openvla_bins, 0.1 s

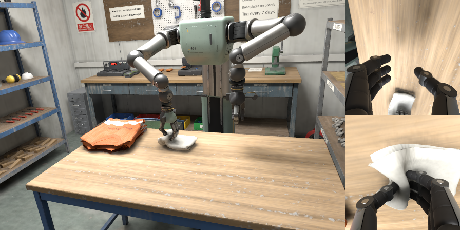R -15 116 1469, 9 94 33, 92 5 -40, 17, tips 0 -15 143, 23 16 146, 0 19 147, -23 16 146. L 323 22 1330, 8 94 33, -33 34 -88, 45, tips 0 32 145, 23 -31 147, 0 -31 146, -23 -31 147. Base. Camera 1449, -8 -94 -33

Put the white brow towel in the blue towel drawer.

128 121 126 128 127 130 3 128 128 128 128 128 128 128 128 128 128 128 128 128 128 128 128 128 128 91 128 128 128 128 128 128 128 128 128 128 128 128 128 128 128
